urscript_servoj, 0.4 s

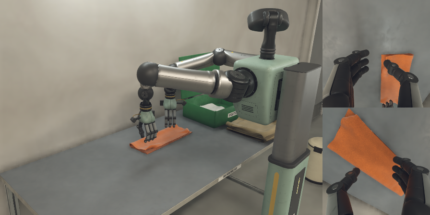R joints 96 -6 -111 61 -73 15 21, 579 63 105, 0 1 -100, -74 67 1, 78, tips 0 -49 145, 23 47 147, 0 47 146, -23 48 147. L joints 110 56 -121 108 -73 6 -44, 491 335 123, -1 0 -100, 100 -7 -1, 35, tips 0 27 144, 23 -25 147, 0 -26 147, -23 -25 147. Torso joints 745. Base. Camera -589 1351 814, 65 -68 -34, -72 -70 2
servoj([1.6723, -0.1134, -1.9346, 1.0699, -1.2735, 0.2702, 0.3686]) # right
rq_move(97) # right
set_thumb([0.000, -0.049, 0.145]) # right
set_index([0.023, 0.047, 0.147]) # right
set_middle([0.000, 0.047, 0.146]) # right
set_ring([-0.023, 0.048, 0.147]) # right
servoj([1.9120, 0.9733, -2.1174, 1.8852, -1.2698, 0.1033, -0.7666]) # left
rq_move(184) # left
set_thumb([0.000, 0.027, 0.144]) # left
set_index([0.023, -0.025, 0.147]) # left
set_middle([0.000, -0.026, 0.147]) # left
set_ring([-0.023, -0.025, 0.147]) # left
set_torso([0.745])
set_base([0.000, 0.000, 0.0000])

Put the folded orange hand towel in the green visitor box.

servoj([1.6406, -0.1878, -1.9390, 0.9479, -1.2850, 0.2799, 0.6016]) # right
rq_move(109) # right
set_thumb([0.000, -0.046, 0.145]) # right
set_index([0.023, 0.046, 0.147]) # right
set_middle([0.000, 0.044, 0.146]) # right
set_ring([-0.023, 0.046, 0.147]) # right
servoj([1.9140, 0.9733, -2.1166, 1.8858, -1.2720, 0.1049, -0.7662]) # left
set_middle([0.000, -0.025, 0.147]) # left
set_torso([0.744])
set_base([0.000, 0.000, 0.0001])
